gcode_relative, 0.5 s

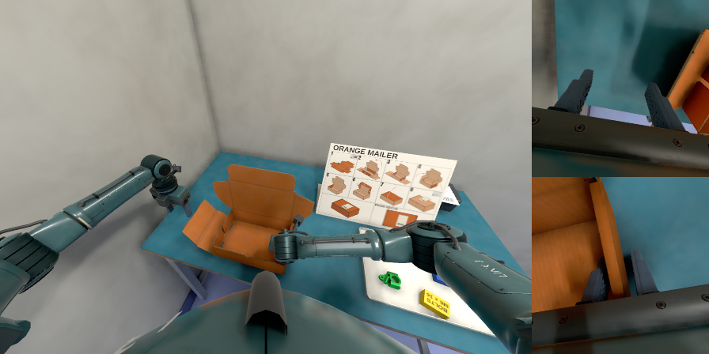R 419 -81 23, 46 -15 -88, -27 -96 2, 28. L 513 317 102, 0 1 -100, -26 -97 0, 68. Base. Head 0 42. Camera 112 0 630, 74 0 -67, 0 -100 0

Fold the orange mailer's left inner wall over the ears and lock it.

T2 G91 G1 X-12.8 Y-50.6 Z19.3 A-3.6 B0.9 C0.1 S68.2
